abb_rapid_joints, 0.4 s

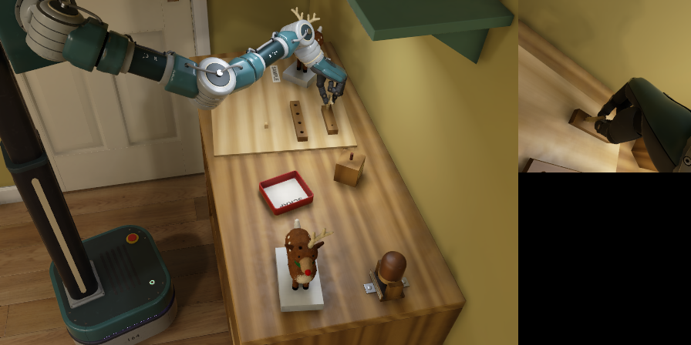R joints 59 22 -57 54 19 -74 52, 725 -240 69, -10 -19 -98, 89 -45 0, 0, tips 15 36 124, 17 54 126, 6 45 63, -10 42 56, -22 41 51. Torso joints 821. Base. Camera -16 -1207 1028, 32 61 -72, 88 -47 0
MoveAbsJ [59.1,22.4,-56.6,53.9,18.8,-73.9,51.8], vmax, fine, tool0;
g_MoveTo 0.0;
Set_thumb [15.0,35.7,124.2];
Set_index [16.9,53.8,126.0];
Set_middle [6.3,44.9,63.2];
Set_ring [-10.3,41.9,56.1];
Set_little [-21.6,40.7,51.3];
Set_torso [821.4];
Set_base [0.0,0.0,0.0];

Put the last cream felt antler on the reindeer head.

MoveAbsJ [59.5,22.9,-56.3,55.3,19.1,-75.2,51.5], vmax, fine, tool0;
Set_thumb [16.3,43.3,121.8];
Set_index [17.4,44.9,122.6];
Set_middle [6.3,44.4,63.2];
Set_ring [-10.4,42.4,55.5];
Set_little [-21.3,41.2,50.9];
